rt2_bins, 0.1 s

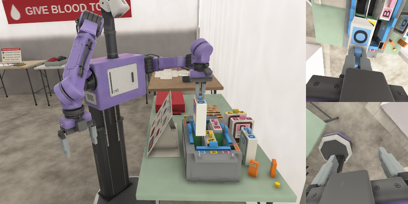R 375 -405 323, 0 0 -100, 0 -100 0, 94. L 537 116 398, 0 0 -100, 77 63 0, 14. Base. Camera 1016 -672 724, -66 66 -36, 72 69 -5

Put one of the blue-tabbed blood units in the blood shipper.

0 128 128 128 128 128 128 0 128 128 128 128 128 128 255 128 128 128
